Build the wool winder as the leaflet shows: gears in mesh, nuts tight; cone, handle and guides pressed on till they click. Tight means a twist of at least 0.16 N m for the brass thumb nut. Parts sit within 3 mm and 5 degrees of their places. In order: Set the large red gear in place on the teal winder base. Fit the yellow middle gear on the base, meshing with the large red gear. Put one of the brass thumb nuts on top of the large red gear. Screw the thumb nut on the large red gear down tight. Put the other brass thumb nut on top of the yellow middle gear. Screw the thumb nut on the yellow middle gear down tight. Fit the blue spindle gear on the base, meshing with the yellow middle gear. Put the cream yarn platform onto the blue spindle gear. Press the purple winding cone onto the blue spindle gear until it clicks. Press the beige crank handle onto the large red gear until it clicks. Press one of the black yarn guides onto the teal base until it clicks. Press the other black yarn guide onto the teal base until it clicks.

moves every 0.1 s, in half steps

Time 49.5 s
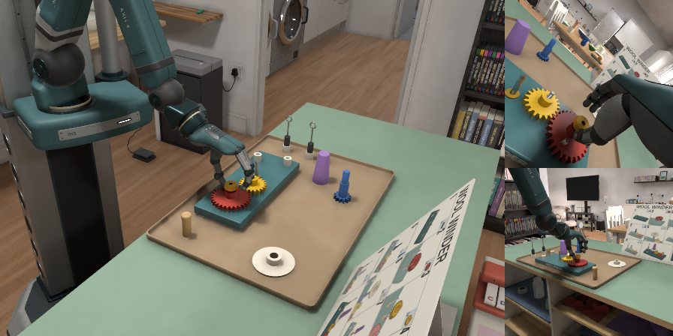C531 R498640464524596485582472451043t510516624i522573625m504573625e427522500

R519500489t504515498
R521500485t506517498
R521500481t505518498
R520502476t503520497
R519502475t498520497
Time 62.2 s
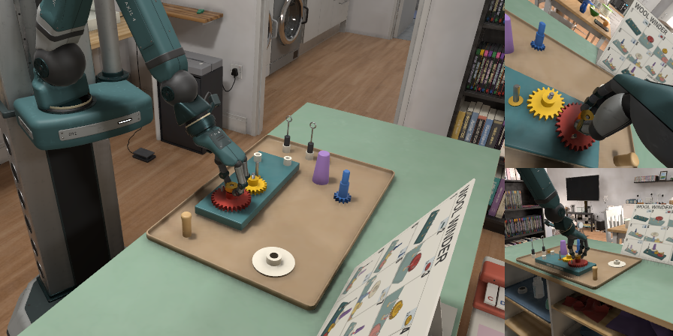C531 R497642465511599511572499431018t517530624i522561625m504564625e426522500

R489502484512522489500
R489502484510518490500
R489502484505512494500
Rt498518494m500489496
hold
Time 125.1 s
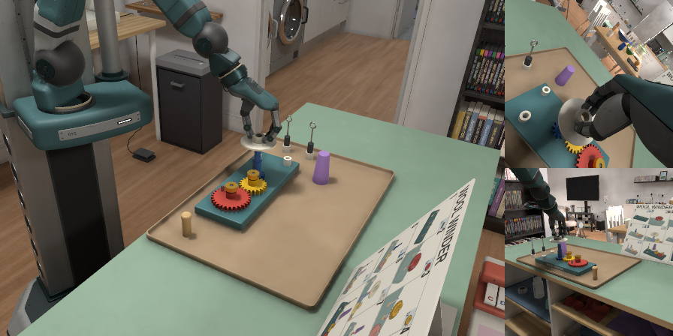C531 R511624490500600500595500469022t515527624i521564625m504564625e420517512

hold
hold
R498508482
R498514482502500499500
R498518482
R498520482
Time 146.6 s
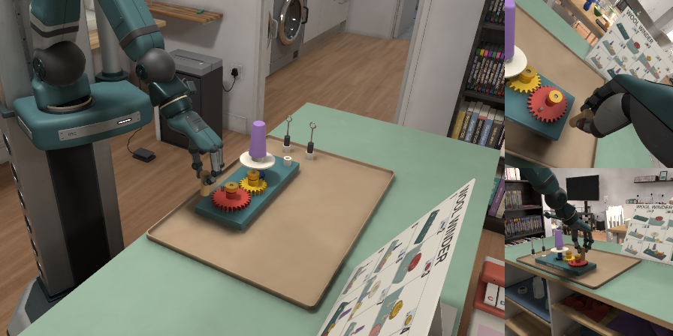C531 R484630458500600500579500439011t515533624i521560625m504559625e413516506

R541480559502480499500
R532496546502484499500t502516495m500494498
R522508529503488501500
R511512512
R504508499
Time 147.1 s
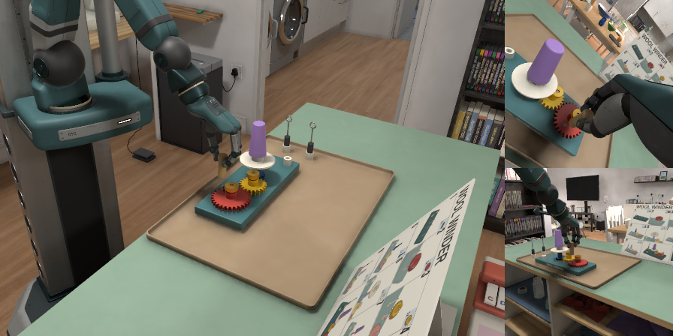C531 R491628470500600500586500449011t515533624i521560625m504559625e413515509

hold
hold
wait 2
R497502488
R497502485
R496502483
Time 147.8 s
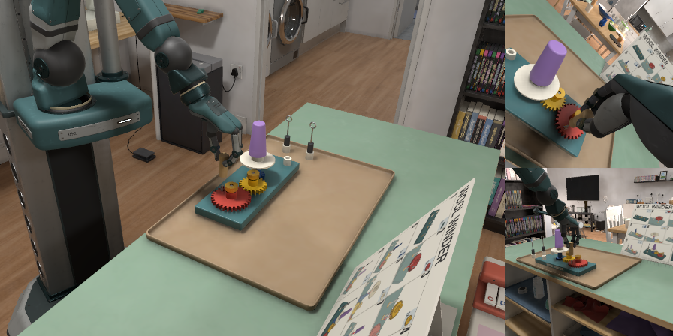C531 R492628470500600500586500449011t515533624i521560625m504559625e413516509

hold
hold
hold
R495514489499500496500
R492524491498500494500
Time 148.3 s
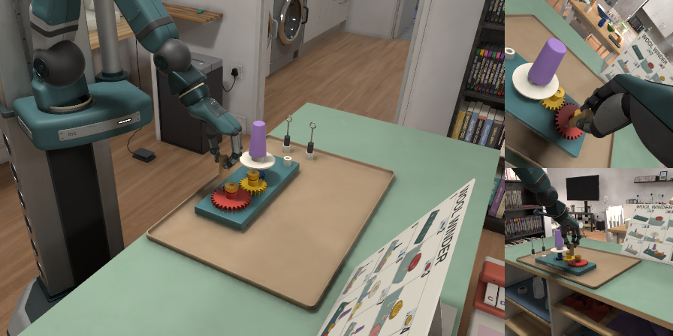C531 R491630470501600500586499449011t515533624i521560625m504559625e414516508

R492528491498500494500
R493528490499500496500
R495522489
R497516488
R497514488
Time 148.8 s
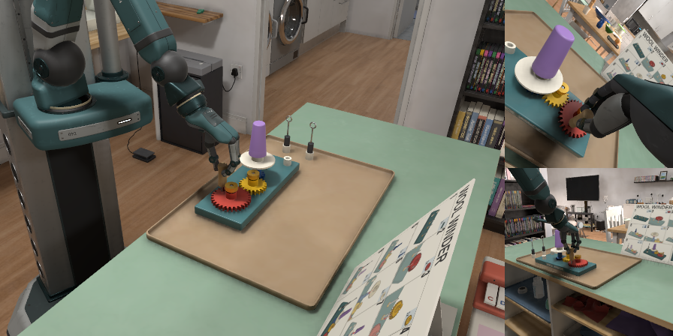C531 R491635470504600499586496449011t515533624i521560625m504559625e417517507

R497514488502500499500
R497512488
R495510489
hold
hold
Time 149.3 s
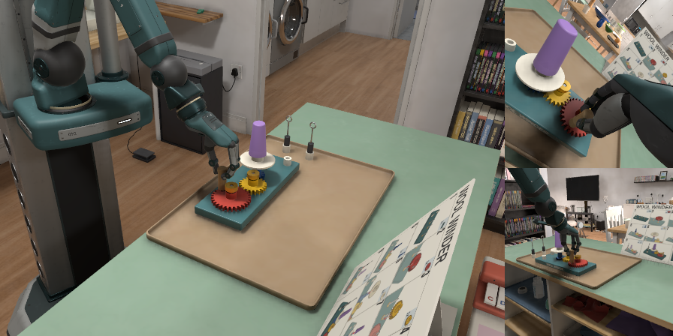C531 R491637470504600499585496448011t515533624i521560625m504559625e418517506

hold
R494504485500500500500
R491504480500502500500
R487506475500504500500
R487506470502506499500
R487506467500506500500
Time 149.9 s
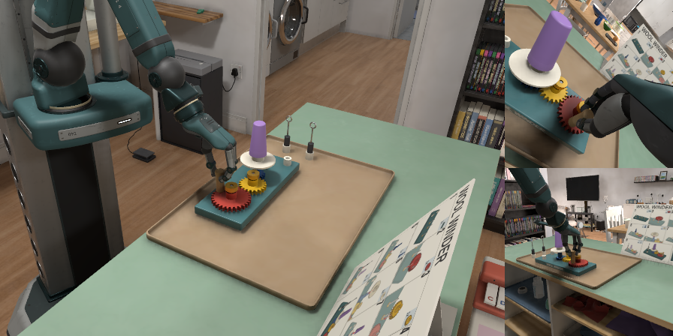C531 R489637468504600499584496446011t515533624i521560625m504559625e418518505

R491504465500504500500
R495504465500504500500
R498502465500504500500
R503502466500504500500
R506502467
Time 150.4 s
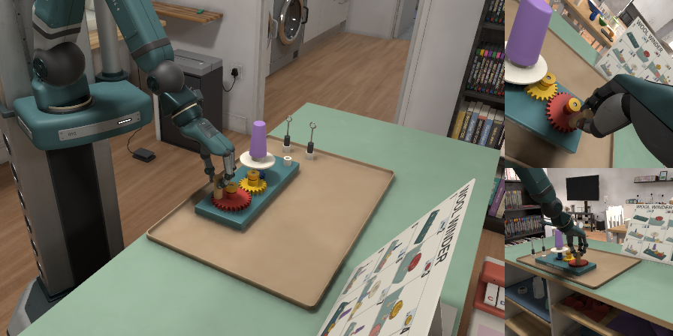C531 R489637462504600498582496443011t515533624i521559625m504559625e419518503

R508504470500502500500
R511502473
R510502479
R508502483
hold
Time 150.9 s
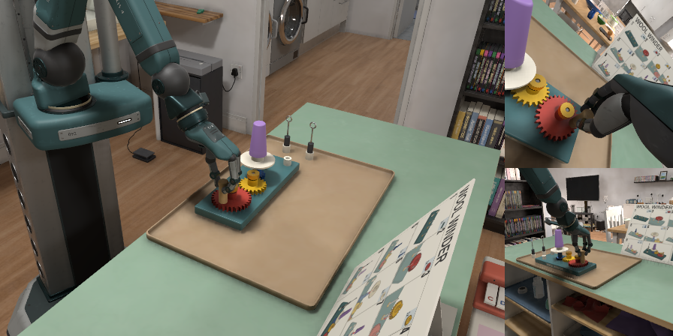C531 R492638458504600498581496442011t515533624i521559625m504559625e422520501

hold
hold
hold
Rt501512496i499491497m501496498
Rt500504499i500497499m500499499
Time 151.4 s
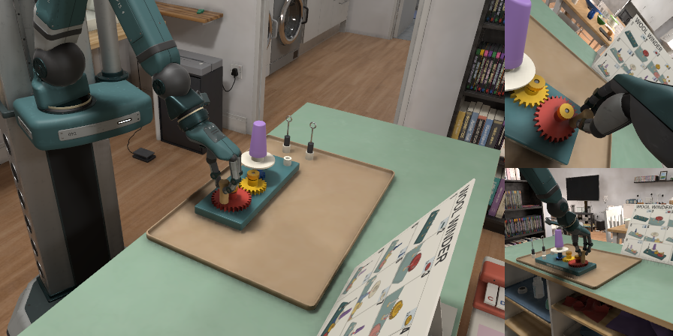C531 R492637458504600498581496442011t515533624i521560625m504559625e422520501

Rt500499500i500501500m500501500
Rt500497500i500503500m500503500
Rt500495500i500505500m500505500
Rt500489500i500511500m500512500
Rt501491500i500509500m500509500
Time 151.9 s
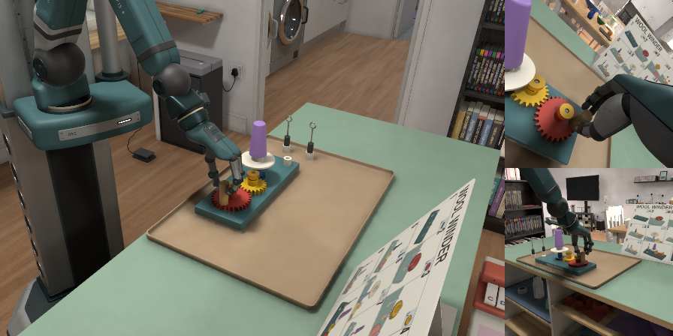C531 R492637458504600498581496442029t515524624i521569625m504568625e422520501

Rt501496500i500505500
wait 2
R498502489
R498494489
R498484489501500502500
R501476487502498503500
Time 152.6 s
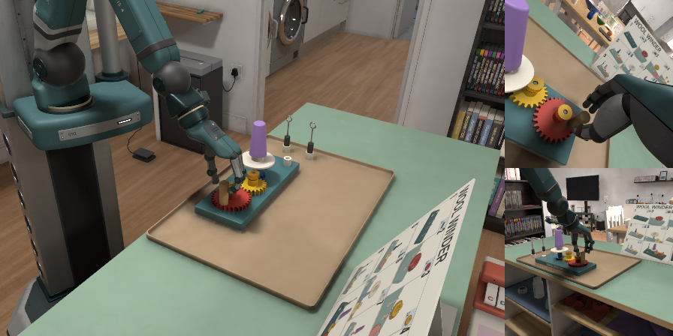C531 R492636458504600498581496442033t515523624i521571625m504571625e421519501

R508476483502498503500
R516484477502498503500
R519492475
R516500474501498502500
R511502478501500502500
